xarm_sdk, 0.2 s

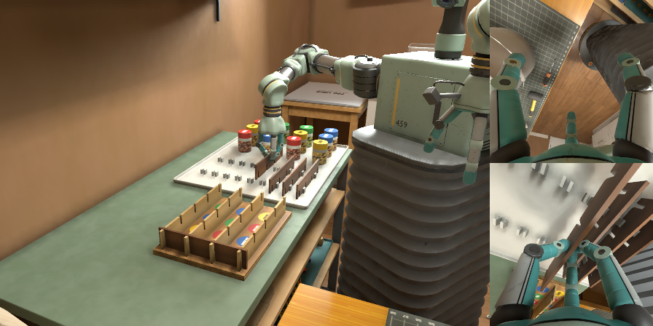R 223 -455 84, 0 0 -100, -55 84 0, 0, tips 0 -11 145, 4 4 145, -5 4 144. L 303 255 328, 0 0 -100, 0 -100 0, 142, tips 0 82 147, 71 -41 147, -71 -41 147. Base. Camera 1001 618 594, -49 -79 -37, -85 53 0
right.set_servo_cartesian([223.1, -455.4, 84.4, 179.9, 0.3, -146.8])
right.set_gripper_position(0)
right.move_thumb(0.0, -11.3, 145.4)
right.move_index(4.1, 4.2, 144.9)
right.move_middle(-5.5, 4.2, 144.3)
left.set_servo_cartesian([302.8, 254.6, 327.9, 180.0, 0.1, 0.0])
left.set_gripper_position(850)
left.move_thumb(0.0, 82.0, 146.6)
left.move_index(71.1, -41.1, 146.5)
left.move_middle(-71.1, -41.0, 146.5)
base.move(0.0, 0.0, 0.0)

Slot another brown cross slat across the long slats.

right.set_servo_cartesian([258.1, -428.7, 129.3, 180.0, 0.0, -141.6])
right.set_gripper_position(234)
right.move_thumb(0.0, 18.5, 123.7)
right.move_index(-28.5, -16.4, 109.3)
right.move_middle(27.0, -15.9, 111.7)
left.set_servo_cartesian([302.8, 254.8, 327.9, 179.9, 0.0, 0.0])
